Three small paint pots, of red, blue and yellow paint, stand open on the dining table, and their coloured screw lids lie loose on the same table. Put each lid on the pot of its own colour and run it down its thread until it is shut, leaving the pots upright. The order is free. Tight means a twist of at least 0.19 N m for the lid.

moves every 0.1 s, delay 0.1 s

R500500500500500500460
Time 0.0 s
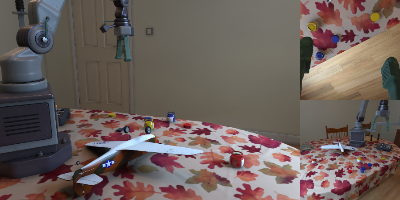C515 R472524505499600500459500591100

R506504500500494500460
R516510501500484500460
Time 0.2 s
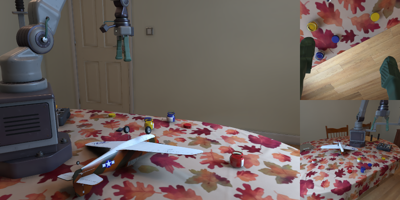C515 R472524505499600500458500591088

R524522502500471500474
R528536501500460500500
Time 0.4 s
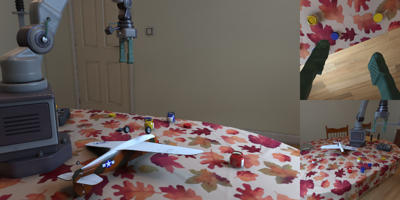C515 R477527505499600500444499583054

R527546501500453500500
R525550502500451499500
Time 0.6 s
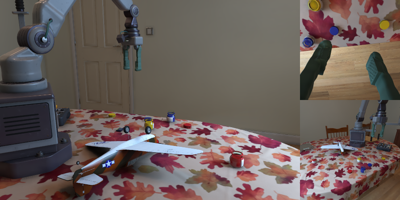C515 R483536505499600500421499561053

R522551502500451499500
R520552502500451499500
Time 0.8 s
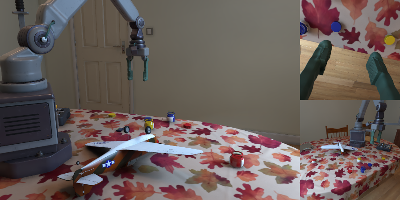C515 R488547506499600500404499528053

R518550501500454499500
R515547501500458500500
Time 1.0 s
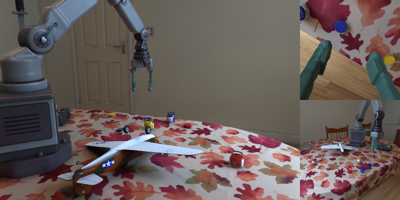C515 R492559506499600499400499492053

R510538501500463500500
R506527500501468499500
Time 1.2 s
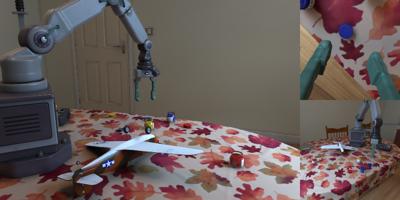C515 R495569506499600499407499463053

R504515500501478499500
R502505500500490500500
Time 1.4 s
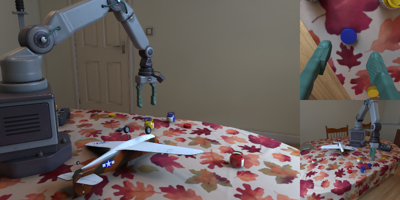C515 R496574506500600500418500443053

hold
hold
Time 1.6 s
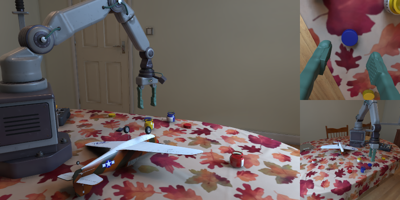C515 R496574506500600500421500439053

R500501500
R501510500
R502519499
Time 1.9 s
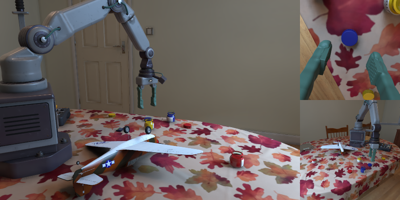C515 R496574506500600500420500440053

R502524499
R502525500
